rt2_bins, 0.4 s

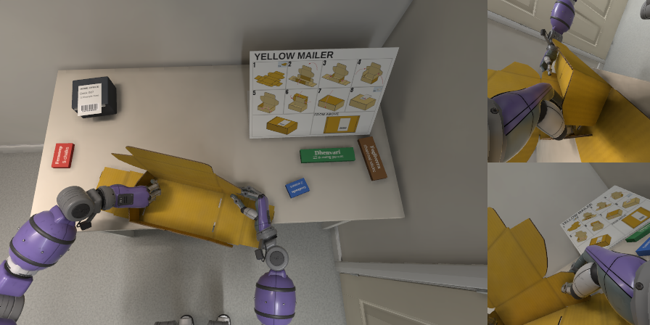R 560 -175 848, 51 83 -20, 84 -45 30, 0, tips 16 40 124, 21 53 126, 4 50 122, -12 49 120. L 580 100 837, 56 -11 -82, 20 98 1, 7, tips 15 -39 123, 21 -59 125, 4 -63 125, -13 -59 122. Base. Camera 369 -189 1721, 32 -1 -95, 0 -100 1

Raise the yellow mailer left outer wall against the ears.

0 128 128 128 128 128 128 255 128 128 128 128 128 128 128 128 128 128 128 128 129 127 128 128 128 128 255 129 120 125 128 133 126 128 132 127 128 131 128 128 128 128
